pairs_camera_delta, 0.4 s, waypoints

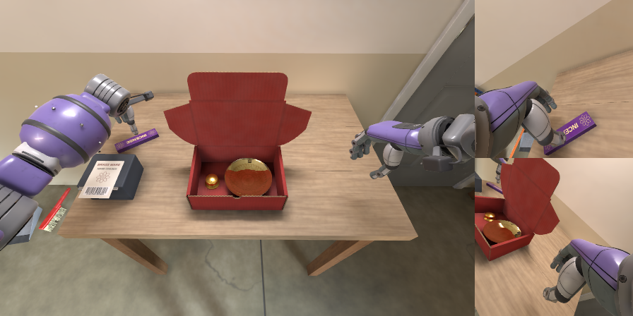R 285 12 473, 0 62 79, -35 -74 58, 41, tips 15 19 124, 21 75 126, 4 75 126, -13 75 122. L -339 -108 680, -5 56 83, 55 71 -44, 50, tips 15 -14 124, 21 -79 125, 4 -79 125, -12 -80 122. Base. Head 0 52. Camera 547, 0 -62 -79

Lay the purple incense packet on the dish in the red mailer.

R: position x=+0 y=+0 z=+0 rotation rx=+0.1 ry=-0.7 rz=-0.6 thumb thumb_x=+0 thumb_y=+0 thumb_z=+0 index index_x=+0 index_y=-1 index_z=+0 middle middle_x=+0 middle_y=-1 middle_z=+0 ring ring_x=+0 ring_y=+0 ring_z=+0 | L: position x=+1 y=+11 z=+16 rotation rx=+0.0 ry=+0.3 rz=+0.5 thumb thumb_x=+0 thumb_y=+0 thumb_z=+0 index index_x=+0 index_y=-1 index_z=+0 middle middle_x=+0 middle_y=+0 middle_z=+0 ring ring_x=+0 ring_y=+0 ring_z=+0 | base forward=+0 left=+0 turn_left=+0.0 | head pan=+0.0 tilt=-0.1
